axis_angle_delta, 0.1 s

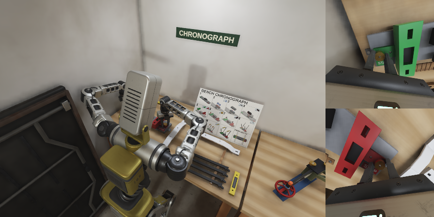R 429 81 45, 0 0 -100, 75 -66 0, 35. L 430 479 46, 0 0 -100, -41 -91 0, 25. Base. Camera -330 -404 886, 66 44 -61, 55 -84 -1

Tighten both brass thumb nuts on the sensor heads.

right position: 0.1 0.0 -0.1; rotation: 0.00 0.00 1.00 30.0
left position: 0.1 0.0 -0.1; rotation: 0.00 0.00 -1.00 16.5; gripper: 3.5
base: 0.0 0.0 0.0
